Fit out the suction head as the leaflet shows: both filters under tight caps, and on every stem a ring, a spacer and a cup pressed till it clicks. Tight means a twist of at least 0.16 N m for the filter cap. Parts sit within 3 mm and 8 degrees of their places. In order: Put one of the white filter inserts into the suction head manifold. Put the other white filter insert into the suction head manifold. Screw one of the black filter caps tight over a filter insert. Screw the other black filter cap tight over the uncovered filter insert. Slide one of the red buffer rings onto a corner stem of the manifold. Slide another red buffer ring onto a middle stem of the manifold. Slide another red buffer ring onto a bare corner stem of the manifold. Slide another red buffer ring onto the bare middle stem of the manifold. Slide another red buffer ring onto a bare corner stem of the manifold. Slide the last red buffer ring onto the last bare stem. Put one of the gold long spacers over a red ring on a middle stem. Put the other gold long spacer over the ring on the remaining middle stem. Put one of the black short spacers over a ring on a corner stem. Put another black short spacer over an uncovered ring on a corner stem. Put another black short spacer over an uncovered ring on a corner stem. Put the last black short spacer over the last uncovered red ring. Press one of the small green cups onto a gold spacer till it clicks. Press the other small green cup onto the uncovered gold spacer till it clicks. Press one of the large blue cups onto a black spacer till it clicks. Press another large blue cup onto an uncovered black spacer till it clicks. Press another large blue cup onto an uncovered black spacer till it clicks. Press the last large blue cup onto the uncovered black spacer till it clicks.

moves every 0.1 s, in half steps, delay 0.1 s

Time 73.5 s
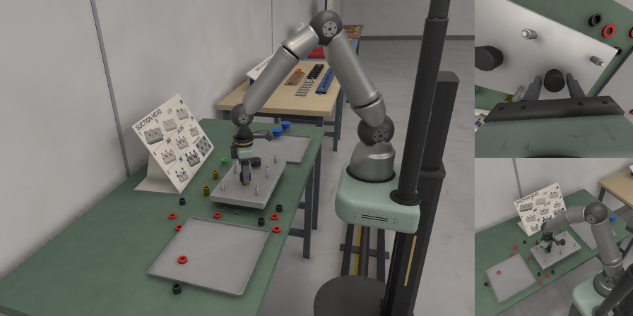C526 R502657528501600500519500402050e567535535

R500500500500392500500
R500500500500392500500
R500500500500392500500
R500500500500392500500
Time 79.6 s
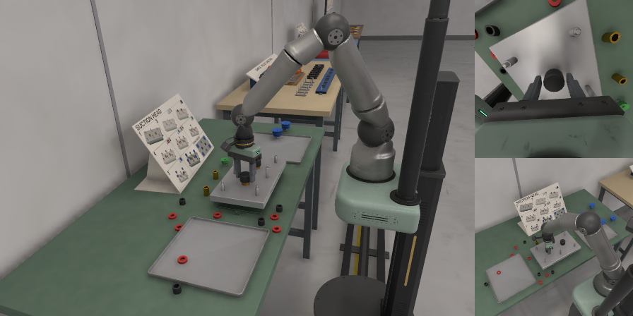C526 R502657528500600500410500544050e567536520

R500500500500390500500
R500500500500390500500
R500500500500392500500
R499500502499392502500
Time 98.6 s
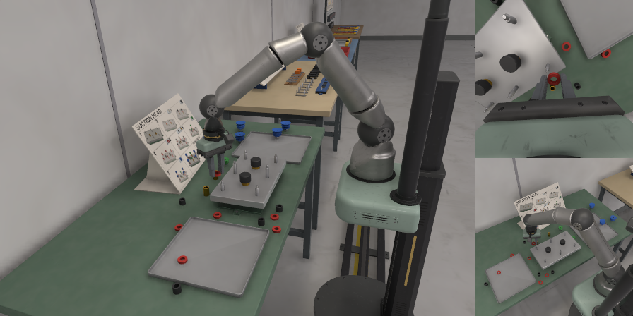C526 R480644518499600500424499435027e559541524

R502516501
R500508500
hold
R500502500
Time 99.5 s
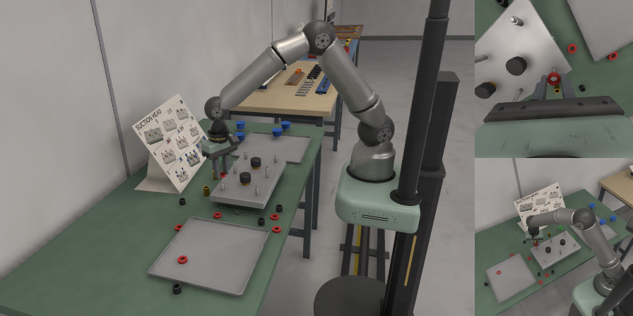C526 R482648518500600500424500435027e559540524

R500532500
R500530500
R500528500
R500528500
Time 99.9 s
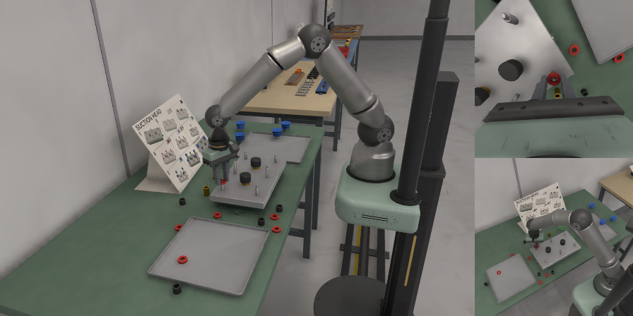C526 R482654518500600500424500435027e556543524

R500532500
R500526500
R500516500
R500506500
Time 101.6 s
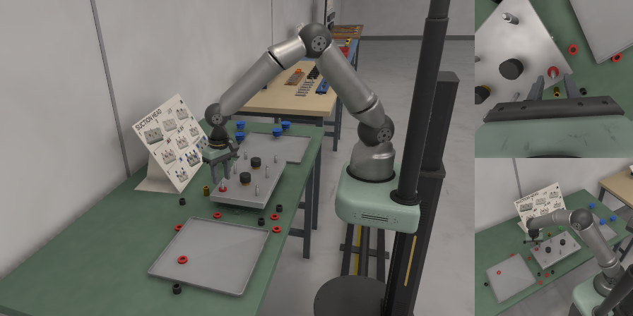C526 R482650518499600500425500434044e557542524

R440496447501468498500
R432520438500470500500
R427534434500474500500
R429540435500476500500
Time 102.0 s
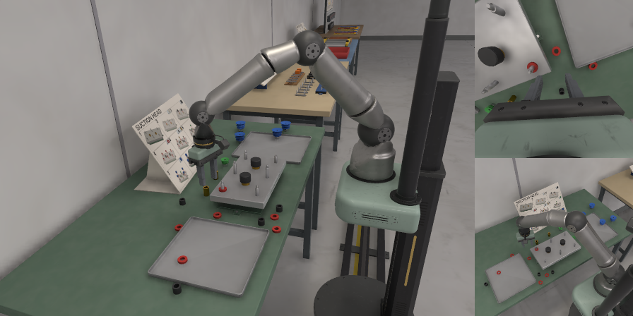C526 R470648507500600500441500419046e549549520

R429542435499478502500
R431544439499480502500
R440544444499478502500
R451542455499478502500
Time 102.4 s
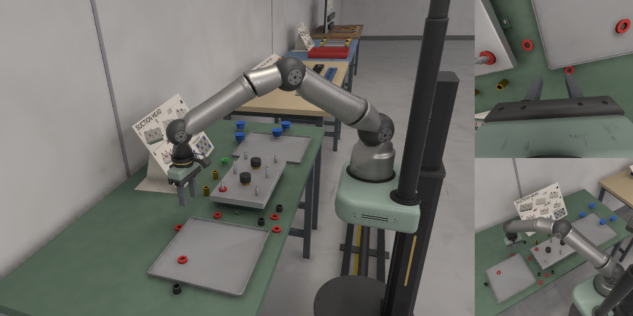C526 R454657493500600500456500410046e536566514

R473532477500486500500
R490524493500494500500
R497514498
R498508499
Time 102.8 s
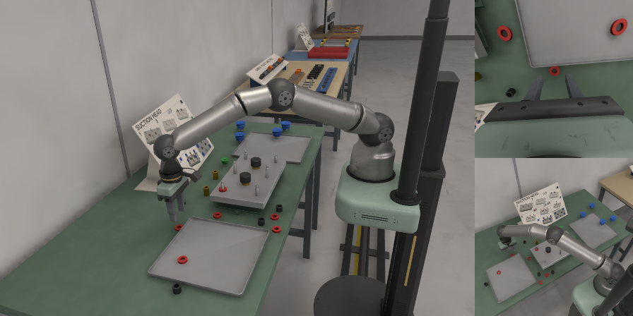C526 R447664487501600500466500406046e530578511

R500504500
hold
hold
hold
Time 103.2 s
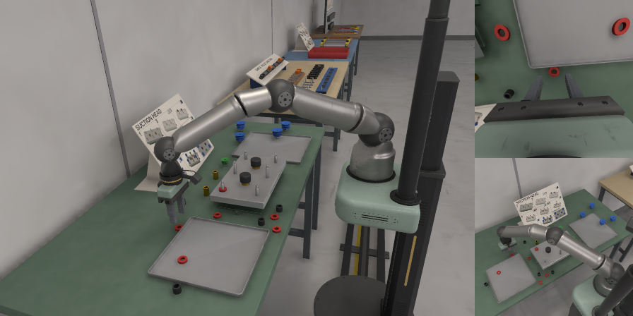C526 R447666487500600500466500406046e530578511

R500512500
R500526500
R500540500
R500544500
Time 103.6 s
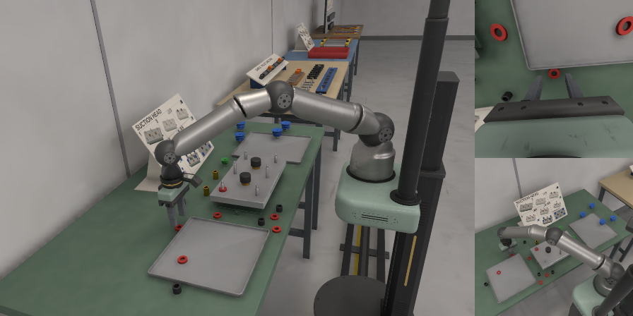C526 R447669487500600500466500406046e529579511

R500536500
R500520500
hold
R500502500
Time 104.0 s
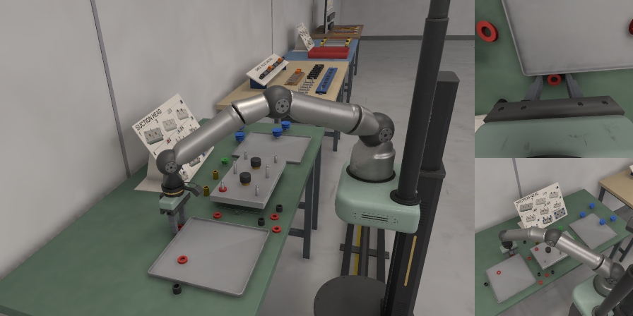C526 R447676487500600500466500406046e528583510

R500500500500500500460
R500500500500500500460
R500500500500500500460
R500500500500500500490
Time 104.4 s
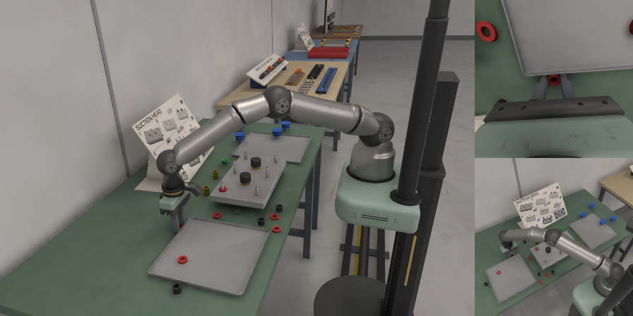C526 R447676487500600500466500406026e528583510

R500500500500500500490
R500500500500500500490
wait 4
R500488500
R500474503
R510454513
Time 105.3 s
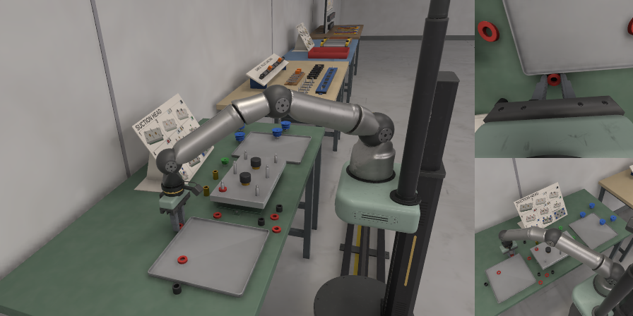C526 R447674487500600500466500406026e528583510

R522440527
R535436547
R547444564
R554454571
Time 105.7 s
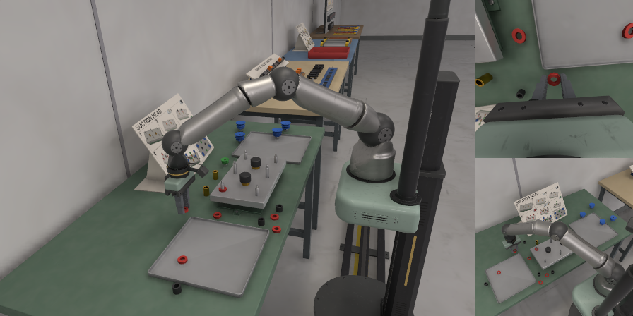C526 R453662495500600500466500406026e533570514

R558460575
R557466577
R557468577
R559468578
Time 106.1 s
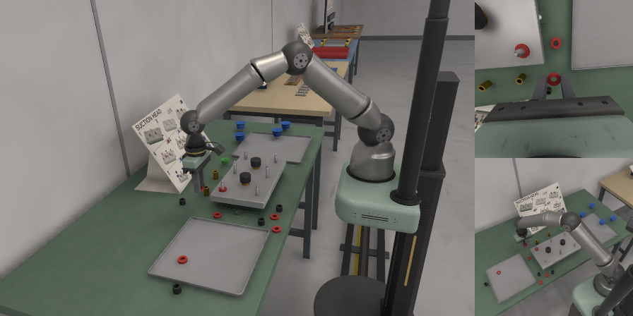C526 R467652513500600500466500406026e546551525

R559466578
R559466578
R559468578
R559470578
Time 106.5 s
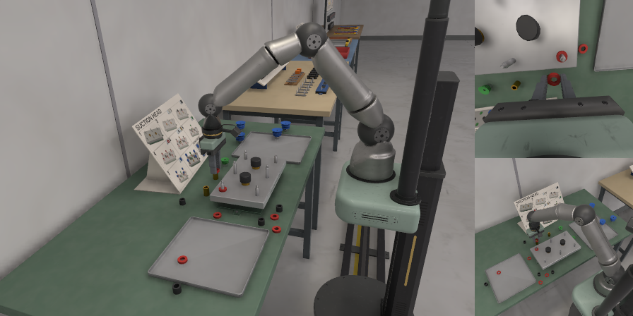C526 R480645531500600500466500406026e558540533

R557472577
R554478571
R547488561
R528504536
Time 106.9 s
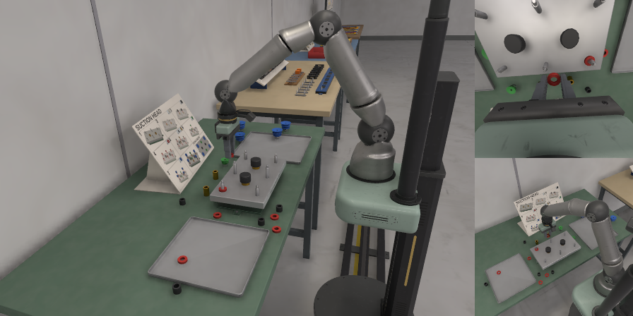C526 R491641545500600500466500406026e567535537

R509514512
R500514500
R500508500
hold
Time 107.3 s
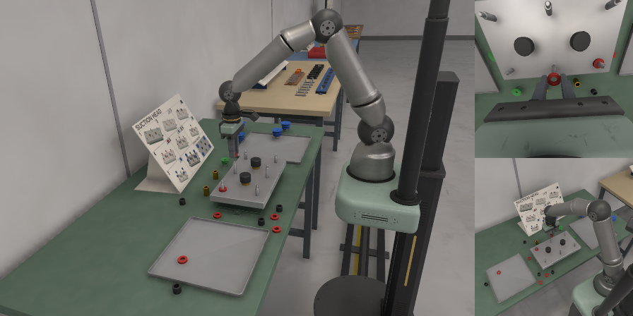C526 R493643548501600500466500406026e568534539

R500502500
hold
hold
R500508500
R501518498
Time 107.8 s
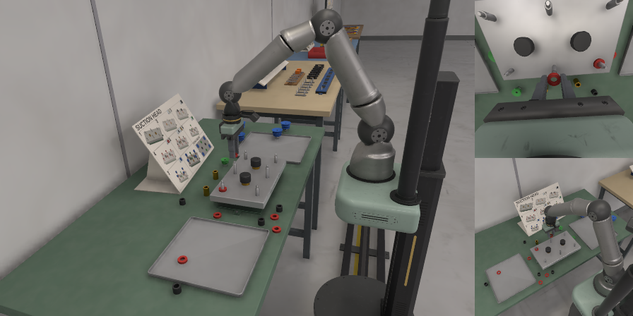C526 R493644548500600500466500406026e568535539

R500526497
R498530499
R500528500
R502524501
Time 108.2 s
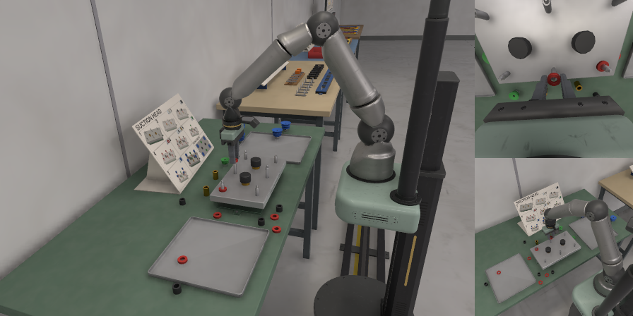C526 R493650548501600500466500406026e565537539

R500528500
R500536500
R500538500
R500534500
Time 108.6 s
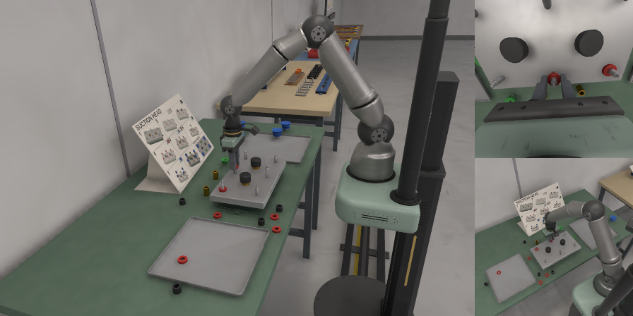C526 R493656548501600500466500406026e562538540

R500524500
R500514500
R500506500
hold
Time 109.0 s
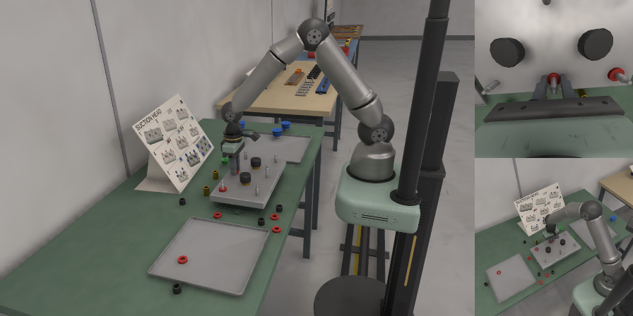C526 R493661548500600500466500406026e559540540

hold
hold
R500500500500500500515
R500500500500500500514
hold
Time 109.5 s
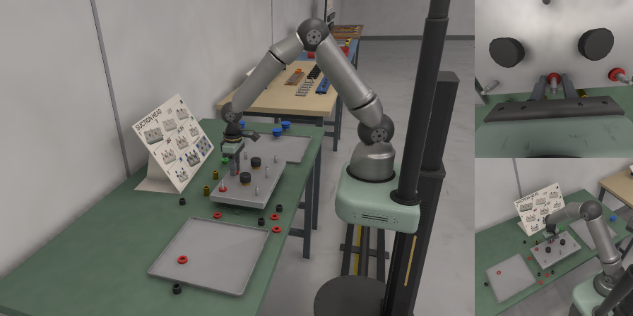C526 R493661548500600500466500406041e559540540

hold
R500494500
R500482500
R501462498
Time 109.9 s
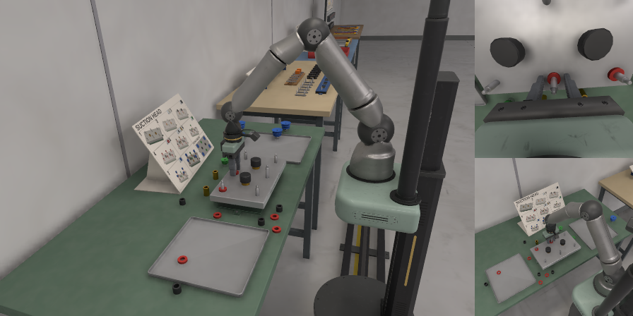C526 R493659548501600500466500406040e560540540

R503438492500498500500
R510424477500494500506
R517422458500490500500
R527440438500490500500
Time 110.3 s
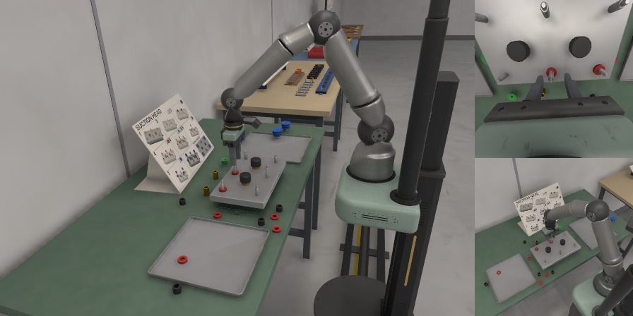C526 R495646544500600500469500405046e566535538

R536466420500490500500
R541490410500490500500
R540506408500492500500
R540514408498492499500
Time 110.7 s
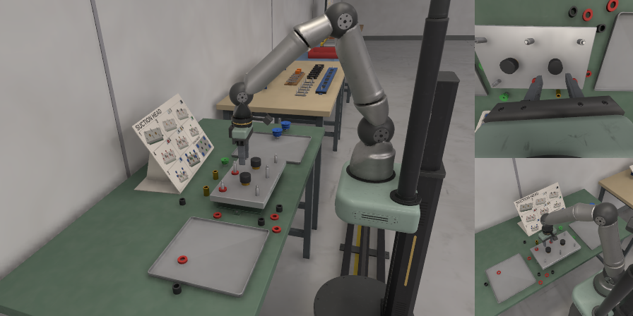C526 R503640526500600500476500403046e577530533

R542516406498492499500
R543516407500492500500
R540516408500492500500
R540518408500492500500
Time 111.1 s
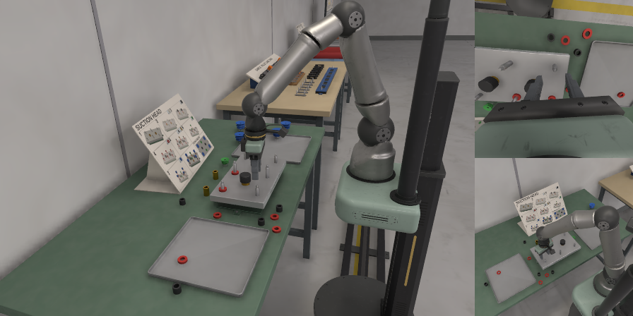C526 R513644503500600500483500402046e581529526

R539522409498492499500
R538534414498492499500
R535550421500492500500
R529562436500492500500
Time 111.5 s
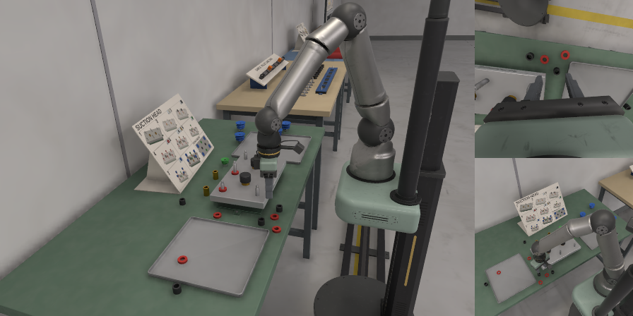C526 R522651484500600500489500401046e578531520

R518570461
R508562483500498500500
R502540494
R501520498
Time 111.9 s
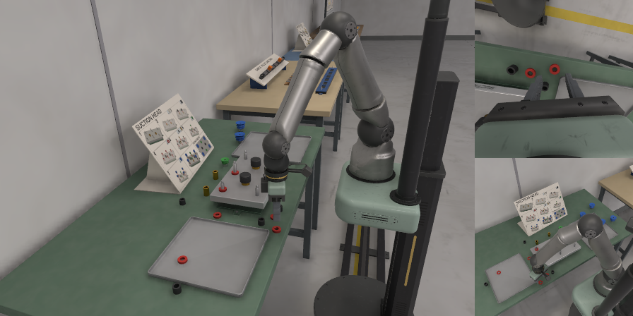C526 R524663479500600501491501400046e571535514

R500510500
R500506500
hold
hold
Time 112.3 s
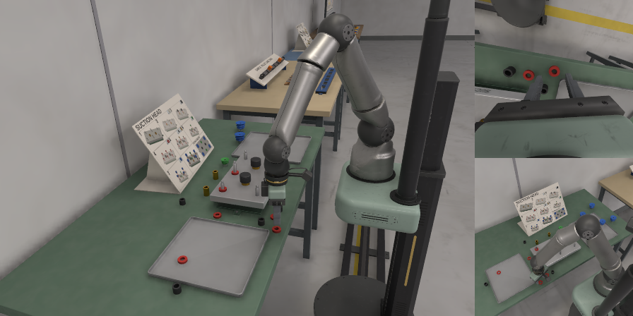C526 R524666479500600500491500400046e569536513

hold
R500512500
R500526500
R500540500
R500544500
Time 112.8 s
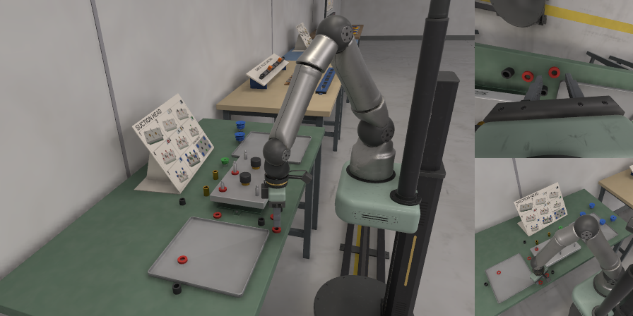C526 R524668479500600500491500400046e567537512

R498534499497498500500
R498520499
R500508500500500500500
hold
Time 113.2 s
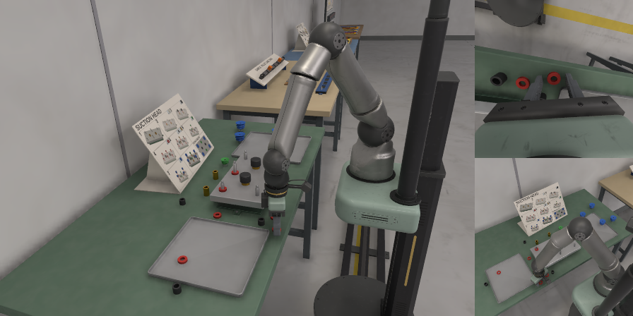C526 R524676479500600499492499400046e562541510

hold
R499500502500500500460
R500500500500500500460
R500500500500500500463
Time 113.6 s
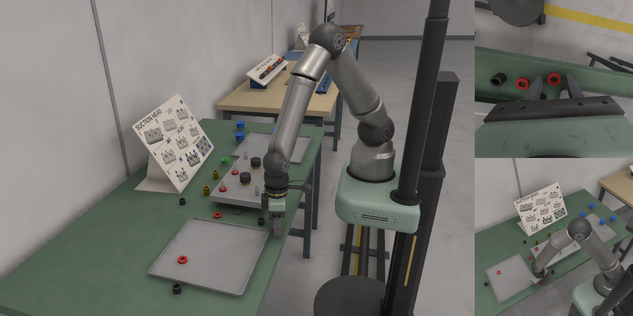C526 R524676479500600500492500400037e562541510

hold
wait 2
R500486500
R499468502
R497442510
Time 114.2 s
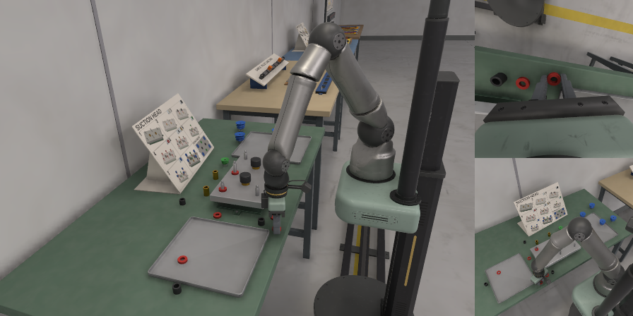C526 R524675479500600500492500400027e563541510

R490422523
R482416544
R473422562
R467432576
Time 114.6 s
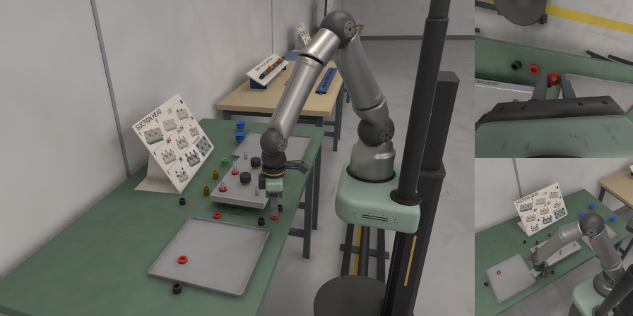C526 R521657486500600499492499400027e575532521

R464442583
R464452583
R467466576
R479490547
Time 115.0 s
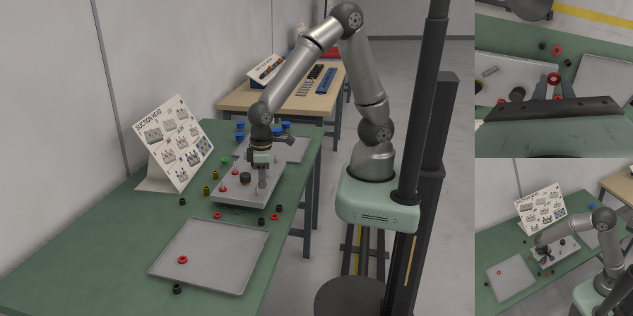C526 R513645504500600499492499400027e580529528

R491512518
R498516503
R499508502
hold
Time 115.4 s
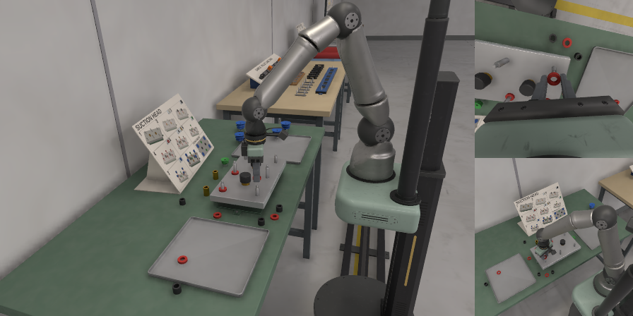C526 R511646508500600500492500400027e578530528

R500502500
hold
hold
R501508498
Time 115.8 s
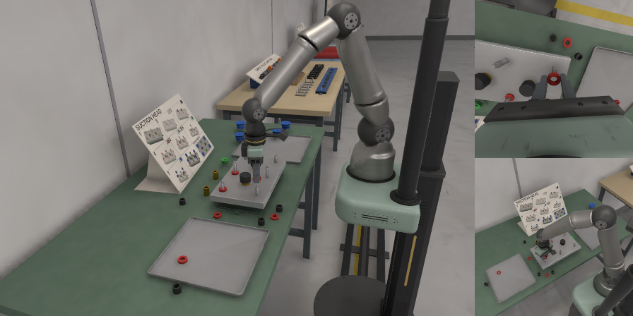C526 R511647508500600500492500400027e578530528

R501520498
R500530500
R500532500
R500528500
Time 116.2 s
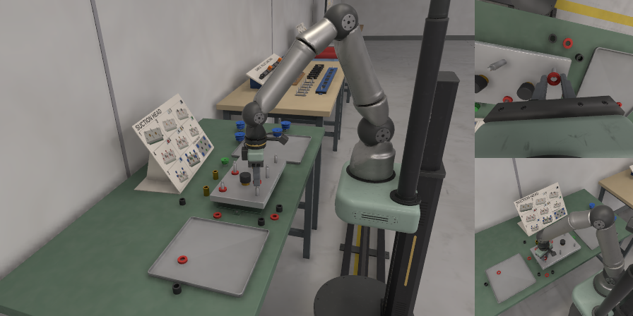C526 R511651508500600500492500400027e575531528

R500526500
R500530500
R501532498e481510488
R501526498
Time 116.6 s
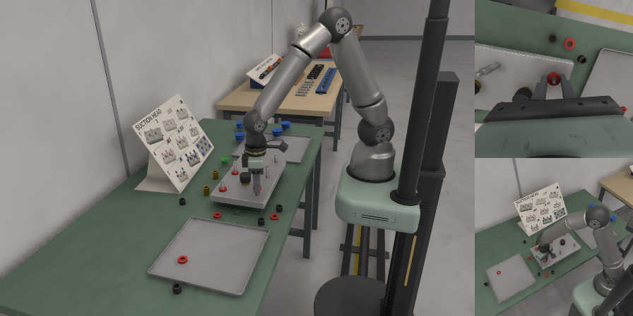C526 R511657508500600500492500400027e571533527

R500516500
R502508501
hold
hold
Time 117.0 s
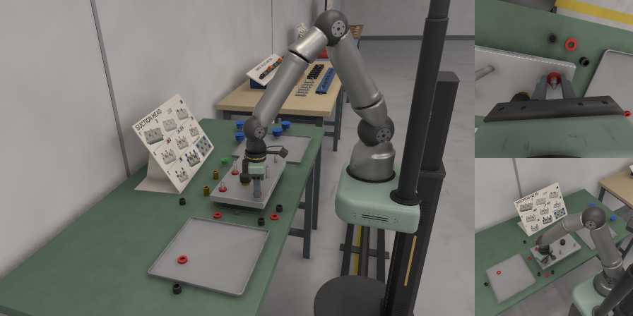C526 R511661508500600500492500400027e568534526

R500500500500500500514
hold
hold
hold
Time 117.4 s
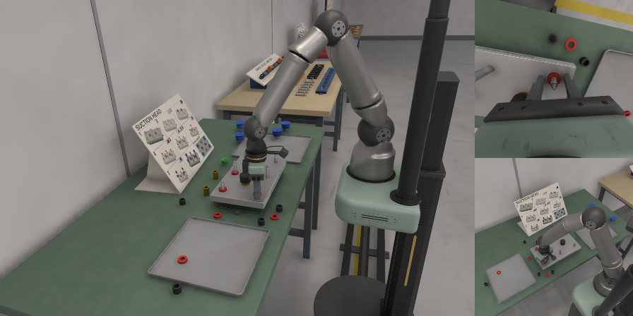C526 R511661508500600500492500400041e568534526

R500498500
R500490500
R501476498
R505454496500498500500
R510438490500494500494
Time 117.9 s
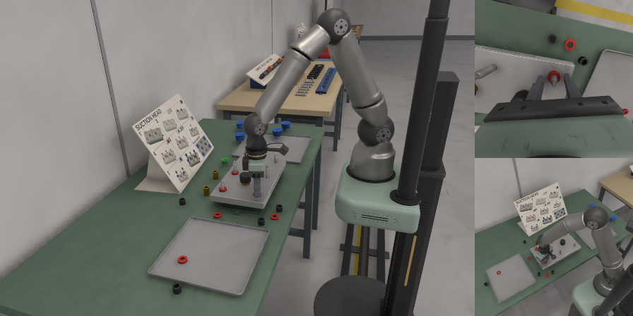C526 R512657507500600500492500400041e570533526

R529446472500490500500
R548468454500488500500
R552512449500488500500
R544554458500490500500
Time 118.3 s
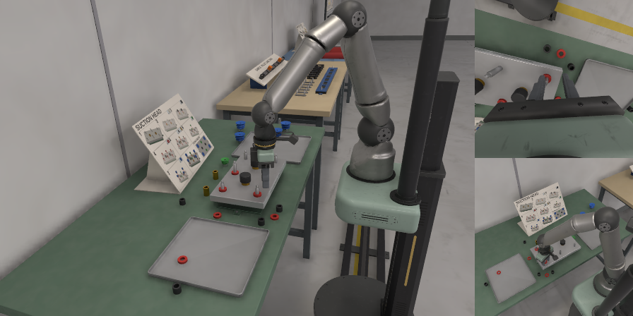C526 R519648500499600500499500400035e581529526

R527572475501492498500
R513570490
R502550497498498499500
R501528498
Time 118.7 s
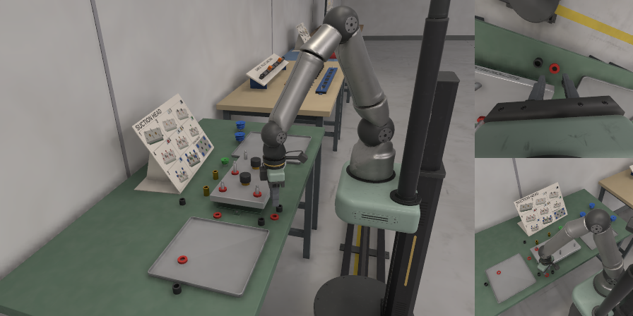C526 R524663495500600500505500400035e573533522

R502512501
R500508500
hold
hold
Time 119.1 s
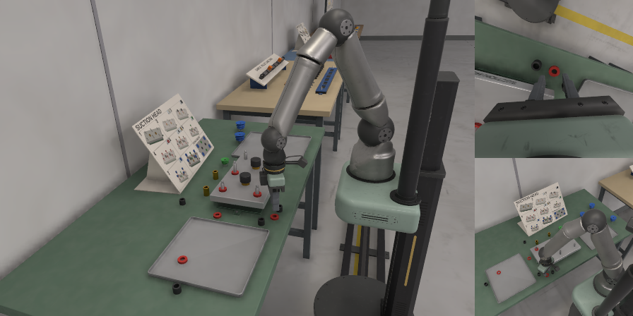C526 R524666495500600500505500400035e571534521

hold
R500512500
R500526500
R498540499
R498544499502500501500
